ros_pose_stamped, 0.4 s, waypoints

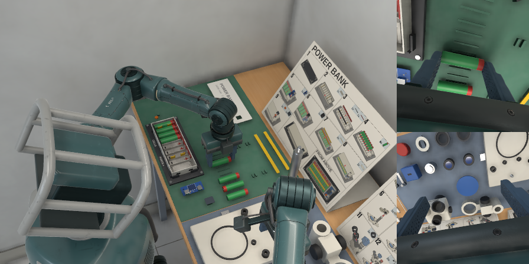R 377 -178 270, 0 0 -100, 0 100 0, 110. L 438 249 30, 0 0 -100, 100 0 0, 64. Base. Camera 85 -511 1125, 23 61 -76, 93 -36 -1
right_pose: {position: {x: 0.3765, y: -0.1783, z: 0.2701}, orientation: {x: 0.000, y: -1.000, z: 0.000, w: 0.000}}
right_gripper: {position: 0.1100}
left_pose: {position: {x: 0.4385, y: 0.2485, z: 0.0301}, orientation: {x: -0.706, y: -0.708, z: -0.002, w: 0.000}}
left_gripper: {position: 0.0638}
base: {forward: 0.0000, left: 0.0000, turn_left: 0.000}

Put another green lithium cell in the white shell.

right_pose: {position: {x: 0.3764, y: -0.1784, z: 0.2702}, orientation: {x: 0.000, y: -1.000, z: 0.000, w: 0.000}}
left_pose: {position: {x: 0.4070, y: 0.2804, z: 0.0620}, orientation: {x: -0.706, y: -0.708, z: -0.003, w: 0.000}}
left_gripper: {position: 0.0548}
base: {forward: -0.0005, left: 0.0003, turn_left: 0.000}
